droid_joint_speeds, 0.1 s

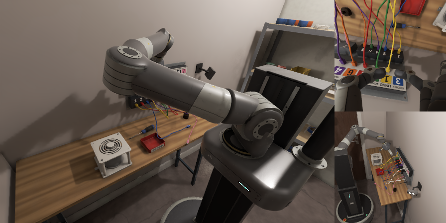R joints 30 74 -97 113 -61 -87 51, 64 -609 1181, -2 -45 -89, 99 12 -9, 20, tips 0 -23 158, 30 125 157, 0 20 160, -30 124 158. Torso joints 919. Base. Camera 516 160 1562, -52 -66 -55, -81 58 7

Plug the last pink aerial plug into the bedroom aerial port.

[-0.07, 0.04, -0.09, 0.23, 0.18, -0.22, -0.38, 0.82, 0.000, -0.032, 0.001, 0.000, 0.000, 0.000, 0.000, 0.031, 0.000, 0.000, 0.000, 0.000, 0.005, 0.000, 0.000, 0.00]
